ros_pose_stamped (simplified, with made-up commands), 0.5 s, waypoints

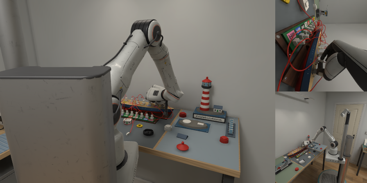R 756 -173 80, 81 -13 -57, 30 93 20, 3, tips 25 49 155, 25 84 156, 9 63 104, -14 57 94, -31 57 82. Base. Camera -491 -192 534, 95 11 -29, 11 -99 -2
pose: {position: {x: 0.7563, y: -0.1731, z: 0.0795}, orientation: {x: 0.181, y: 0.868, z: 0.020, w: 0.462}}
gripper: {position: 0.0032}
thumb: {thumb_x: 0.0255, thumb_y: 0.0487, thumb_z: 0.1548}
index: {index_x: 0.0254, index_y: 0.0839, index_z: 0.1558}
middle: {middle_x: 0.0092, middle_y: 0.0626, middle_z: 0.1035}
ring: {ring_x: -0.0140, ring_y: 0.0573, ring_z: 0.0936}
little: {little_x: -0.0307, little_y: 0.0570, little_z: 0.0823}
base: {forward: 0.0000, left: 0.0000, turn_left: 0.000}

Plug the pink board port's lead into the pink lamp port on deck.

pose: {position: {x: 0.7570, y: -0.1737, z: 0.0820}, orientation: {x: 0.177, y: 0.869, z: 0.005, w: 0.462}}
gripper: {position: 0.0022}
thumb: {thumb_x: 0.0248, thumb_y: 0.0495, thumb_z: 0.1549}
index: {index_x: 0.0252, index_y: 0.0847, index_z: 0.1571}
middle: {middle_x: 0.0092, middle_y: 0.0616, middle_z: 0.1051}
ring: {ring_x: -0.0140, ring_y: 0.0573, ring_z: 0.0937}
little: {little_x: -0.0300, little_y: 0.0560, little_z: 0.0839}
base: {forward: 0.0000, left: 0.0001, turn_left: 0.000}
